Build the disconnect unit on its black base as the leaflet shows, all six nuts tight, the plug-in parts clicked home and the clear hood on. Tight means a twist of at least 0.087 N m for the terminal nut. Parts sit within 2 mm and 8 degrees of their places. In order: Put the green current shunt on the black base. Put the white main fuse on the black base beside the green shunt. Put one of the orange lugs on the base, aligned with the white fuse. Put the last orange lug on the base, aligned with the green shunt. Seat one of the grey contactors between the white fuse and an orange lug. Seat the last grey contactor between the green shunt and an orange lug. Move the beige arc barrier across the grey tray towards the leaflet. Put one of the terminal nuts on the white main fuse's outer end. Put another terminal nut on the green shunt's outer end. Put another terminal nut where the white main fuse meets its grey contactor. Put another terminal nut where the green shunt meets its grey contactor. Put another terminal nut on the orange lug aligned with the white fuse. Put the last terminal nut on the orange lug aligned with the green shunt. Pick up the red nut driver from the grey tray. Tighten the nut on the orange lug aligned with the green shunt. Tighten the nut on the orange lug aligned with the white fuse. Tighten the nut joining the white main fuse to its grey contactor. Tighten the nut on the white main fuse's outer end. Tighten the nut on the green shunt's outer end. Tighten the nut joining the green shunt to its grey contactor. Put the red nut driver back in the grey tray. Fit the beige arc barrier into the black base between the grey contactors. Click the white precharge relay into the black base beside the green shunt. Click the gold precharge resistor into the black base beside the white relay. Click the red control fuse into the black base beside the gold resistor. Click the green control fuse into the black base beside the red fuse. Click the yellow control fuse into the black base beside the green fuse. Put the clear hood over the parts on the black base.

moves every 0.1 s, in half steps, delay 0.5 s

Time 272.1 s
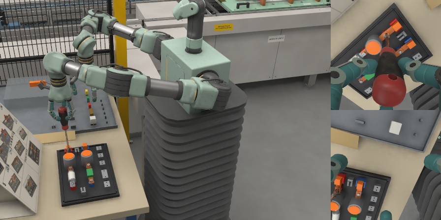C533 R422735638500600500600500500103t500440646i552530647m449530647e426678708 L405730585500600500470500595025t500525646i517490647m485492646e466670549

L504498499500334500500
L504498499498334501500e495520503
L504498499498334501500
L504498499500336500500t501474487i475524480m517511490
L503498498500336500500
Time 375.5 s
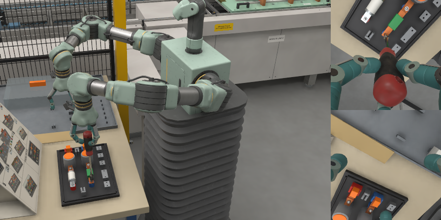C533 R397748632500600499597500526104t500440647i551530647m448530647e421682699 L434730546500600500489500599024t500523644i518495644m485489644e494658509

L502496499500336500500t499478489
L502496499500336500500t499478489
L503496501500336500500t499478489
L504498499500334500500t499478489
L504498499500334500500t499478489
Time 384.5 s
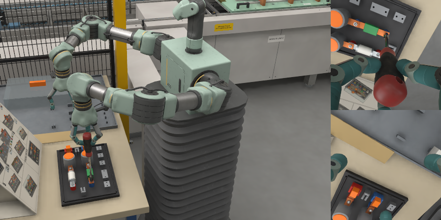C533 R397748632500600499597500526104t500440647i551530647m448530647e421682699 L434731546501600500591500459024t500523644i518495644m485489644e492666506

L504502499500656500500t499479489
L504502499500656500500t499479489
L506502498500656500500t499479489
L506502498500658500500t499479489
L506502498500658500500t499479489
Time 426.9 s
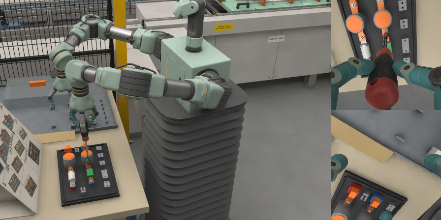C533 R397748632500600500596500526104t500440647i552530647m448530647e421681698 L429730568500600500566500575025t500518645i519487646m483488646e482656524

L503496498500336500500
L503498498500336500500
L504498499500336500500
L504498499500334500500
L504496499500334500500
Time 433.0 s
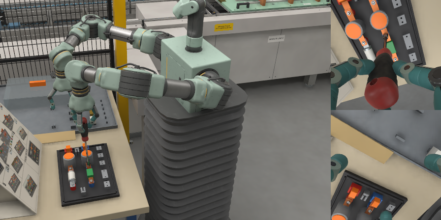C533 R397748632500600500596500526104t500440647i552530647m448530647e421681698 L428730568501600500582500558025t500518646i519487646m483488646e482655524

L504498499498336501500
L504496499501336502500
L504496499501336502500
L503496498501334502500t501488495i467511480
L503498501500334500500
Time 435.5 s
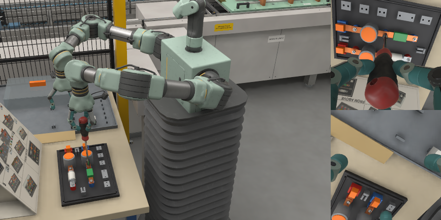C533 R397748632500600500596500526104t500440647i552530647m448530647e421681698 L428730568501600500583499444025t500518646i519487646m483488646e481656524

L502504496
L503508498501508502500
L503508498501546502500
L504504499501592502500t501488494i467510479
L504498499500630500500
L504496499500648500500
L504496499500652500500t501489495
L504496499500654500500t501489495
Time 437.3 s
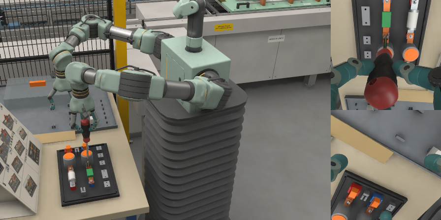C533 R397748632500600500596500526104t500440647i552530647m448530647e421681698 L428732568500600500418500443025t500518646i519486646m483488646e482657523

L503496501500656500500
L503496501500654500500
L504496499500654500500t501489495
L503496498500656500500t501489495
L503496498500656500500t501489495
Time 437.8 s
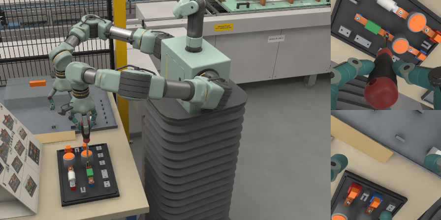C533 R397748632500600500596500526104t500440647i552530647m448530647e421681698 L429732568500600500410500543025t500518646i519486646m483488646e482656523

L503496498500656500500t501489495m532510481
L504496499500656500500t501489495
L504496499500656500500t501489494
L504496499500656500500t501489494
L504496499500646500500t501489494
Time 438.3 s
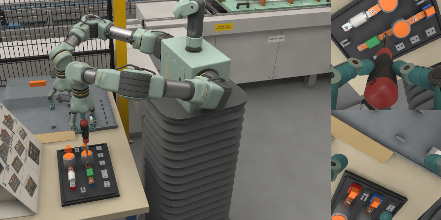C533 R397748632500600500597500526104t500440647i552530647m448530647e421681698 L428732568500600500492500600025t500517646i519486646m483488646e482656524

L504492499500596500500t501489495
L504486499500530500500t501489495
L504486499500450500500t501489495
L502488499500392500500t501489495
L502494499500356500500t501489495e496500505
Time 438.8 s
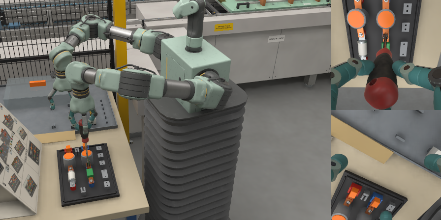C533 R397748632500600500596500526104t500440647i552530647m448530647e421681698 L429732568500600500583500556025t500518645i518486646m483488646e482656524

L502498499500342500500t501489495
L504498499501338502500t501489495
L504498499501336502500t501489495
L504498499501336502500t501489495
L504496499500334500500t501489495
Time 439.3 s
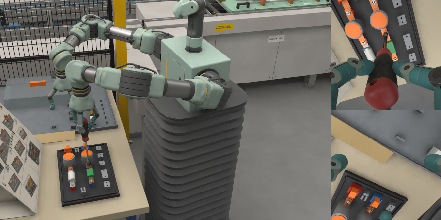C533 R397748632500600500596500526104t500440647i552530647m448530647e421681698 L429730568500600499581500559025t500518645i518486646m483488646e482655524

L504496499500334500500t501489495
L504496499500334500500t501489495e499500503
L504498499500336500500t501489495
L503498498500336500500t501489495
L503498498500336500500t501489495
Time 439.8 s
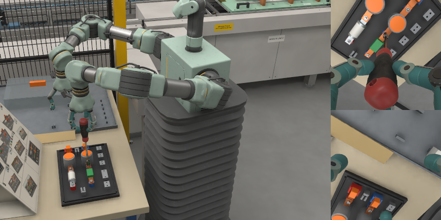C533 R397748632500600500597500526104t500440647i552530647m448530647e421681698 L428730568500600500485500599025t500518645i518486646m483488646e482655524

L503496498500334500500t501489495
L504496499500334500500t501489495
L504496499500334500500t501489495m532510480
L504498499500336500500t501489495i467511479
L503498501500336500500t501489495e497498507
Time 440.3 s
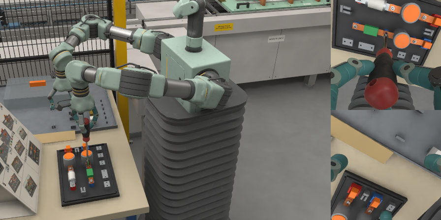C533 R397748632500600500596500526104t500440647i552530647m448530647e421681698 L429730568500600500405500530025t500518645i518486646m483488646e482655524

L503498501500336500500t501489495
L502496499500334500500t501489495
L503496498500334500500t501489495
L504496499500334500500t501489495
L504496499500336500500t501489495
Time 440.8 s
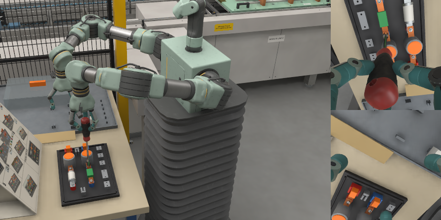C533 R397748632500600500596500526104t500440647i552530647m448530647e421681698 L429730568500600500431500427025t500518645i518486646m483488646e482655523

L504496499500344500500t501489495
L504498499500384500500t501489495
Lt501489495i468512479
Lt501489495
Lt501489495
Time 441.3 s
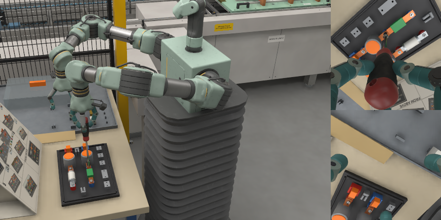C533 R397748632500600500597500526104t500440647i552530647m448530647e421681698 L428730568500600500535500406025t500518645i518486646m483488646e482654524

Lt501489495
Lt501489495
L502496499t501489495
L499498498t501489495
L498500497t501489495
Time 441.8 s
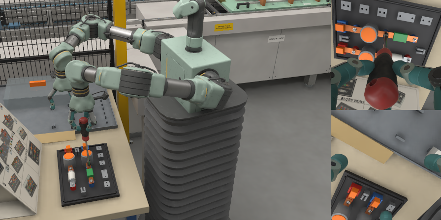C533 R397748632500600500596500526104t500440647i552530647m448530647e421681698 L429730568500600500583500444025t500518645i518486646m483488646e482655524

L499506498t501489495
L502508499500524500500t501489495
L503506501500568500500t501489495
L504500499500612500500t501489495
L504498499500642500500t501489495
L504496499500652500500t501489495
L504496499500656500500t501489495
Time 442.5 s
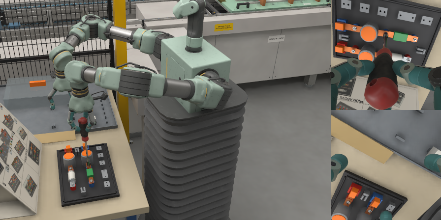C533 R397748632500600500596500526104t500440647i552530647m448530647e421681698 L428731568500600500583500444025t500518645i518486646m483488646e482655524

L504496499500656500500t501489495
L504496499500656500500t501489495
L506496498500656500500t501489495
L506496498500656500500t501489495
L506496498500656500500t501489495
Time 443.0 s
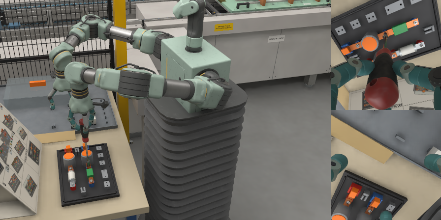C533 R397748632500600500596500526104t500440647i552530647m448530647e421681698 L428732568500600500530500405025t500518646i518486646m483488646e481656524

L504496499500656500500t501489495
L504496499500656500500t501489495
L504496499500656500500t501489495
L504496499500656500500t501489495
L504496499500656500500t501489495
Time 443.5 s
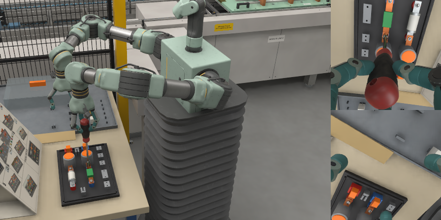C533 R397748632500600500596500526104t500440647i552530647m448530647e421681698 L428732568500600500425500434025t500518646i518486646m482488646e482656524

L504496499500656500500t501489495
L504496499500656500500t501488495
L503496498500656500500t501488495
L503496498500656500500t501488495i468513479
L503496498500656500500t501489495
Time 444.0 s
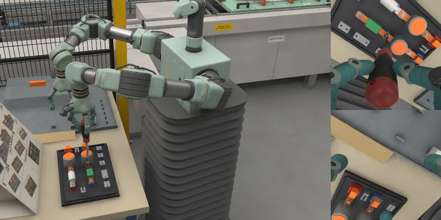C533 R397748632500600500596500526104t500440647i552530647m448530647e421681698 L428732568500600500406500533025t500518646i518486646m482489646e482656524

L504496499500656500500t501489494
L504496499500656500500t501488494
L504496499500656500500t501488495
L503496501500656500500t501489495
L502496499500656500500t501489495
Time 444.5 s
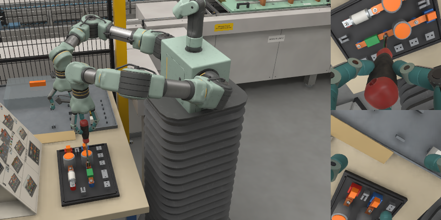C533 R397748632500600500596500526104t500440647i552530647m448530647e421681698 L428732568500600500482500598025t500518646i518486646m482488646e482656524

L502494499500622500500t501488494
L503488498500564500500t501488494
L504486499500490500500t501488494
L504488499500420500500t501488495
L504492499500372500500t501489495
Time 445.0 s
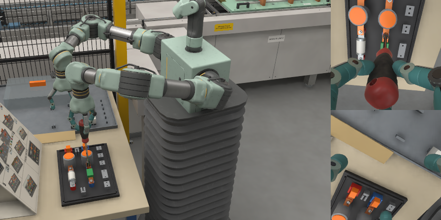C533 R397748632500600500596500526104t500440647i552530647m448530647e421681698 L428732568500600500577500564025t500518646i518486646m482489646e482656524

L504496499500346500500t501489495e498500504
L504498499501338502500t501488494
L504498499501336502500t501488494
L504498499501336502500t501488494
L504496499500336500500t501488495
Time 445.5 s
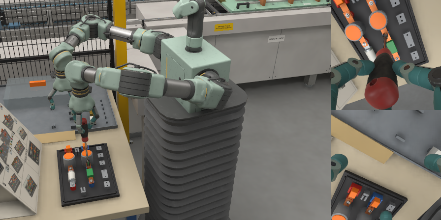C533 R397748632500600500596500526104t500440647i552530647m448530647e421681698 L428730568500600500587500550025t500518646i518486646m482488646e482655524

L503496498500336500500t501488495
L503496498500336500500t501488495
L503498501500334500500t501488494
L504498499500334500500t501488494
L504498499500334500500t501488494e496498508
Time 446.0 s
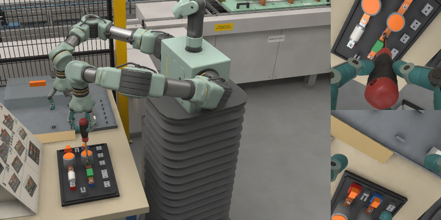C533 R397748632500600500597500526104t500440647i552530647m448530647e421681698 L428730568500600500496500600025t500518646i518486646m482488646e482655524

L504496499500336500500t501488494
L503496498500336500500t501488494
L503496501500336500500t501488494
L503498501500334500500t501488494
L503498501500334500500t501488494
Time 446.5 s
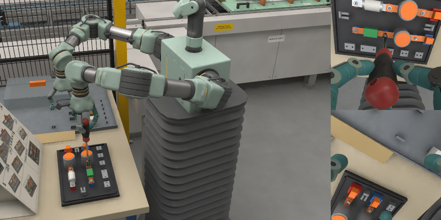C533 R397748632500600500596500526104t500440647i552530647m448530647e421681698 L428730568500600500409500541025t500518646i518486646m482488646e482655524

L504498499500334500500t501488494
L504496499500336500500t501488494
L503496498500336500500t501488494m532509480
L503496498500336500500t501488494
L503496498500334500500t501488494
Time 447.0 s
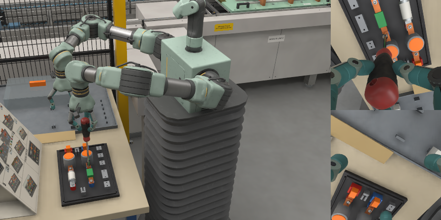C533 R397748632500600500596500526104t500440647i552530647m448530647e421681698 L428730568500600500416500445025t500518646i518486646m482488646e482654524

L504498499500334500500t501488494
L504498499500362500500t501488494
L503498501500410500500t501488494
L504496499500456500500t501488494
Lt501488494i469514479
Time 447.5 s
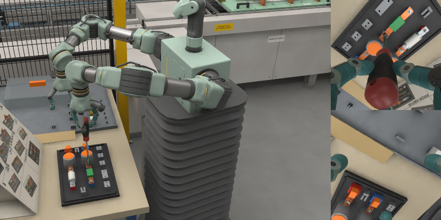C533 R397748632500600500596500526104t500440647i552530647m448530647e421681698 L428730568500600500524500403025t500517646i518486646m483488646e482654524

L504496499t501488494
Lt501488494
Lt501488494
L502498499t501488494
L501500497t501488494
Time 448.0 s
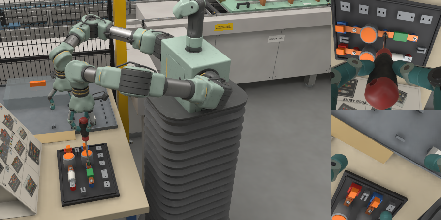C533 R397748632500600500596500526104t500440647i552530647m448530647e421681698 L428730568500600500582500442025t500517646i518486646m483488646e482654525

L502504496t501488494
L502508496500508500500t501488494
L503506498500548500500t501488494
L504504499500598500500t501488494
L504500499500638500500t501488494
L504498499500656500500t501488494
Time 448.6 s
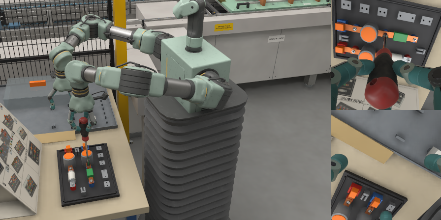C533 R397748632500600500596500526104t500440647i552530647m448530647e421681698 L428731568500600500583500444025t500518646i519487646m483488646e482655525

L504498499500662500500t501488494
L504498499500664500500t501488494
L504498499500664500500t501488494
L504496499500664500500t501488495
L504496499500666500500t501488495
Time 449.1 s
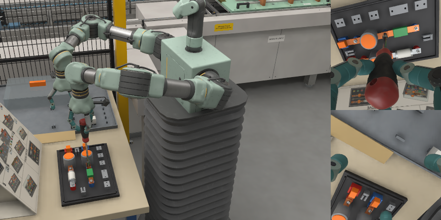C533 R397748632500600500596500526104t500440647i552530647m448530647e421681698 L428732567500600500536500407025t500518646i519487646m483489646e482655524

L503496501500666500500t501488495
L503496501500666500500t501488494
L504496499500664500500t501488494
L504496499500664500500t501488494
L504496499500664500500t501488494
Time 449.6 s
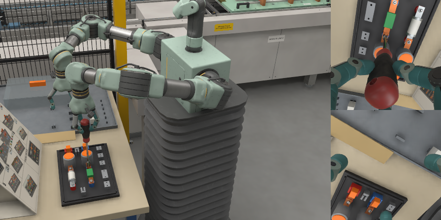C533 R397748632500600500597500526104t500440647i552530647m448530647e421681698 L428732567500600500433500426025t500518646i519487646m483489646e482655524

L504496499500664500500t501488494
L504496499500664500500t501488494
L504496499500664500500t501488495
L504496499500666500500t501488495
L504496499500666500500t501488495
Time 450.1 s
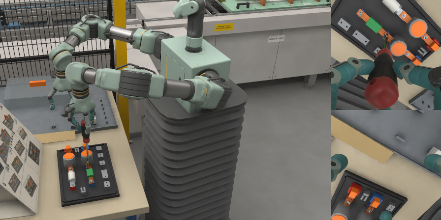C533 R397748632500600500596500526104t500440647i552530647m448530647e421681698 L428732568500600500401500517025t500518646i519487646m483489646e482656524

L503496498500666500500t501488494
L503496498500664500500t501488494
L503496498500664500500t501488494
L503496501500664500500t501488494
L503496501500666500500t501488494
